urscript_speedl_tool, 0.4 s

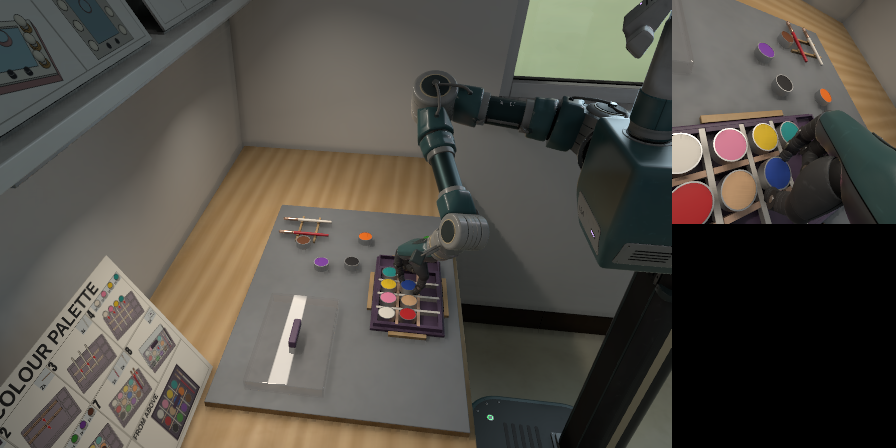R 171 750 845, 0 100 0, -61 0 79, 18, tips 15 24 124, 15 69 125, 6 45 63, -10 43 56, -22 42 51. Base. Camera 798, 1 57 82, 100 -1 0

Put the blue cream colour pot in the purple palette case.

speedl(in_tool([-0.001, 0.004, -0.031, 0.00, 0.00, 0.00]), a=5)
rq_move(202)
set_thumb([-0.002, -0.017, 0.003])
set_index([-0.003, 0.018, 0.003])
set_middle([0.000, 0.000, 0.000])
set_ring([0.000, -0.005, 0.000])
set_little([0.000, 0.000, 0.000])
set_base([0.000, 0.000, 0.000])
